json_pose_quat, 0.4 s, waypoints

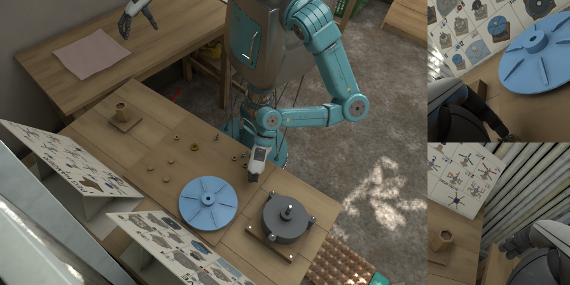R 475 -159 311, 0 0 -100, 100 0 0, 96, tips 15 -12 123, 21 106 124, 4 106 125. L 337 430 45, 2 2 -100, -65 -76 -3, 2, tips 15 -35 124, 16 -59 125, 6 -44 66. Camera 709 821 973, -28 -51 -81, -88 48 1
{"right": {"position": [0.475, -0.159, 0.311], "rotation": [0.000, 0.707, 0.707, 0.000], "gripper": 0.096, "thumb": [0.015, -0.012, 0.123], "index": [0.021, 0.106, 0.124], "middle": [0.004, 0.106, 0.125]}, "left": {"position": [0.337, 0.430, 0.045], "rotation": [0.012, -0.937, 0.348, -0.008], "gripper": 0.002, "thumb": [0.015, -0.035, 0.124], "index": [0.016, -0.059, 0.125], "middle": [0.006, -0.044, 0.066]}}

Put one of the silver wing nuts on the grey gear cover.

{"right": {"position": [0.476, -0.159, 0.310]}, "left": {"position": [0.359, 0.495, 0.100], "rotation": [0.012, -0.937, 0.350, -0.008], "gripper": 0.000, "thumb": [0.016, -0.045, 0.121], "index": [0.018, -0.050, 0.122], "middle": [0.006, -0.044, 0.063]}}
